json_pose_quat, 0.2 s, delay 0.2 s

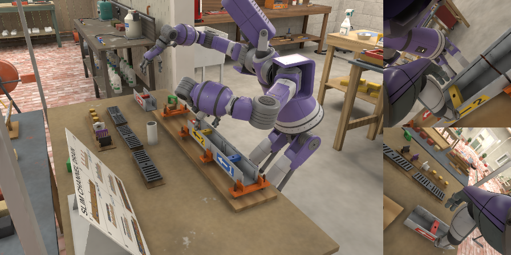R 552 -366 202, 1 -11 -99, 98 18 -1, 72, tips 15 3 124, 24 91 126, 7 91 125, -10 40 66. L 423 178 124, 5 -25 -97, 98 18 1, 68, tips 14 -4 124, 24 -87 125, 6 -87 125, -10 -43 56. Base. Camera 787 1261 728, -24 -85 -47, -96 27 0
{"right": {"position": [0.552, -0.366, 0.202], "rotation": [0.042, 0.640, 0.766, -0.040], "gripper": 0.072, "thumb": [0.015, 0.003, 0.124], "index": [0.024, 0.091, 0.126], "middle": [0.007, 0.091, 0.125], "ring": [-0.010, 0.040, 0.066]}, "left": {"position": [0.423, 0.178, 0.124], "rotation": [0.099, 0.637, 0.760, -0.080], "gripper": 0.068, "thumb": [0.014, -0.004, 0.124], "index": [0.024, -0.087, 0.125], "middle": [0.006, -0.087, 0.125], "ring": [-0.010, -0.043, 0.056]}, "base": [0.000, 0.000, 0.000]}

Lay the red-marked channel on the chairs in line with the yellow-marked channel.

{"right": {"position": [0.597, -0.399, 0.115], "rotation": [0.095, 0.633, 0.764, -0.080], "gripper": 0.078, "thumb": [0.015, 0.000, 0.124], "index": [0.024, 0.093, 0.125], "middle": [0.007, 0.093, 0.125], "ring": [-0.010, 0.040, 0.065]}, "left": {"position": [0.426, 0.187, 0.233], "rotation": [0.098, 0.517, 0.849, -0.056], "gripper": 0.079, "thumb": [0.014, 0.000, 0.124], "index": [0.024, -0.094, 0.125], "middle": [0.006, -0.094, 0.125], "ring": [-0.010, -0.040, 0.064]}}
